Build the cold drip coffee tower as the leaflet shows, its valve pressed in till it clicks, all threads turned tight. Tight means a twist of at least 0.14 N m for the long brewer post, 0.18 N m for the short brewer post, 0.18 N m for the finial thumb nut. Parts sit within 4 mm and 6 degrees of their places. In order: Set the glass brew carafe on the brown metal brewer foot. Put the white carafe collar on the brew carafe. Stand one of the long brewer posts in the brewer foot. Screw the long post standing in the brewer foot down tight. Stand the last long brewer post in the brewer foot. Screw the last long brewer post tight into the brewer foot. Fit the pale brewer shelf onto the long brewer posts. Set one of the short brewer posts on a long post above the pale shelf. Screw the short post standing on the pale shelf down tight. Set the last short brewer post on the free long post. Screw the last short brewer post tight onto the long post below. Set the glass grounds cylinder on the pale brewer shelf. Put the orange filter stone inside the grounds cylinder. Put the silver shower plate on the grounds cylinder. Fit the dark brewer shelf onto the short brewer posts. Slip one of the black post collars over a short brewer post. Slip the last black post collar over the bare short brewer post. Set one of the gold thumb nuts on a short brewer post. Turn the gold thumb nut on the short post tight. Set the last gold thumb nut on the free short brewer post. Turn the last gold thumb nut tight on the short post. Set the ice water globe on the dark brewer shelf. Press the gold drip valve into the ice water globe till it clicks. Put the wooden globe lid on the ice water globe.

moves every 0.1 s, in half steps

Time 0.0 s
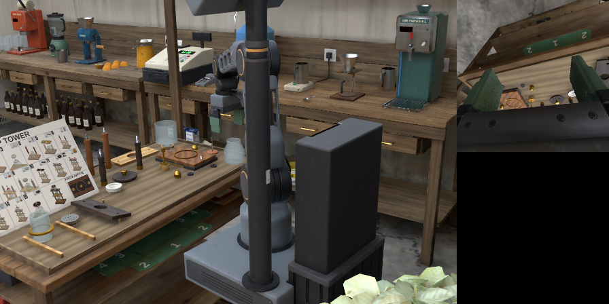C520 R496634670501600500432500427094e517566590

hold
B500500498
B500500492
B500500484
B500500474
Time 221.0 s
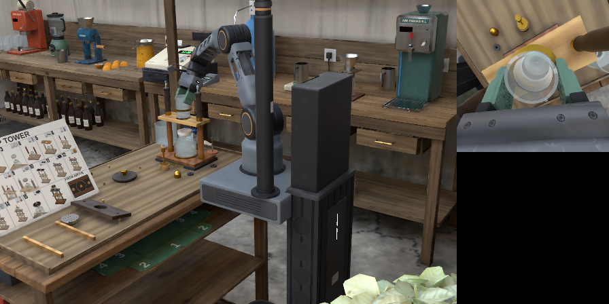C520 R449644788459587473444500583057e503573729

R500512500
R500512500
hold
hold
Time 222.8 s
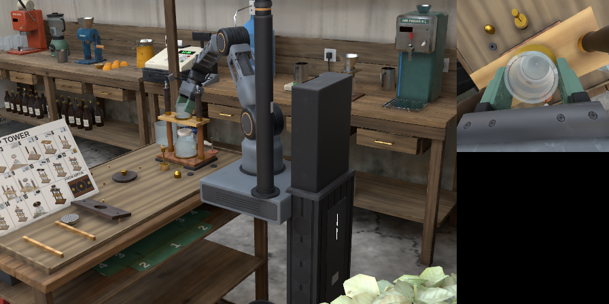C520 R449652788460587473444500583064e502575731

hold
hold
hold
R500496500
R500490500
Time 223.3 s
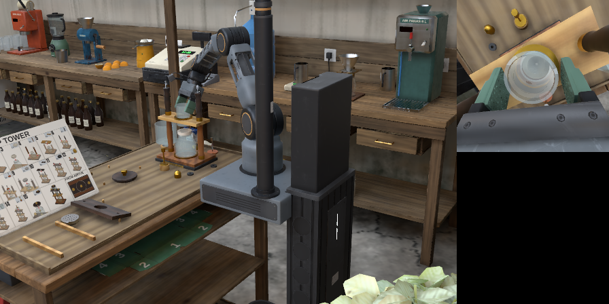C520 R449652788460587473444500583070e502575731

R500478500
R500464500
R511458509501502498500
R529460523502504496500
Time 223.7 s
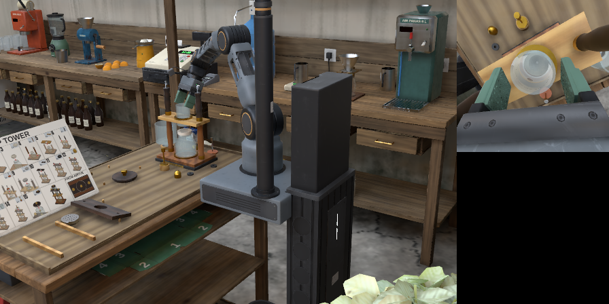C520 R450645788460588473444500583070e503573729

R552480541506512492500
R574514557510522482500
R580546562513530475500
R575572558515536469500
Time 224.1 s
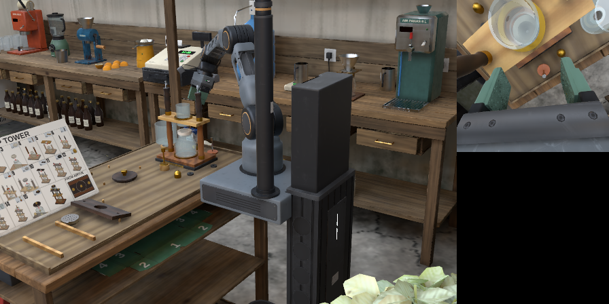C520 R462645797466592482454500589070e507574731

R562590548514540467500
R546602535510540465500
R533608525508536466500
R521608513506530470500
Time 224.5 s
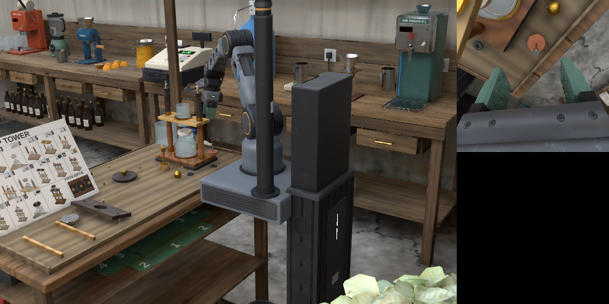C520 R475667807488599498484500599070e505579737

R511590505505522478500
R506562502501514487500
R502534501500508494500
R500514500
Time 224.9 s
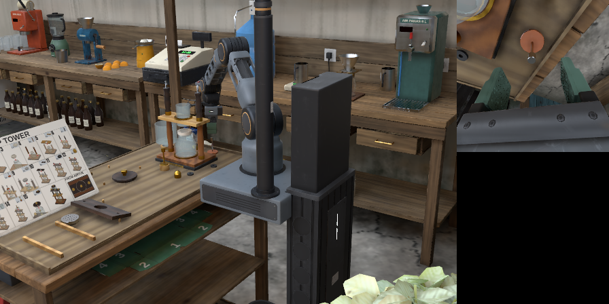C520 R477681808499600500496500600070e502585742

hold
hold
R500510500500498500493
R501522498
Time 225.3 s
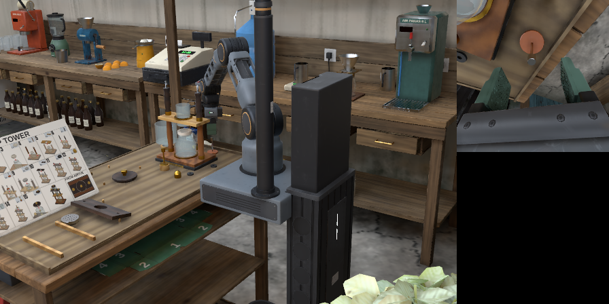C520 R477682808500600500495500600070e501586742

R499532497500500500500
R498534499
R500528500
R500518500500500500493
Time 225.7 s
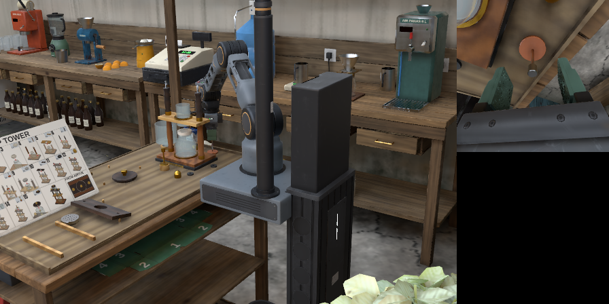C520 R476689808500600500495500600063e500589744

R501510498
R500502500500500500493
hold
R500500500500500500493
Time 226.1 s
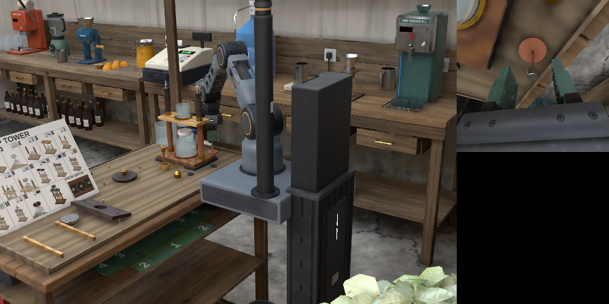C520 R477690808500600500495500600049e500589745

hold
R500500500500500500493
hold
R500498500500500500465
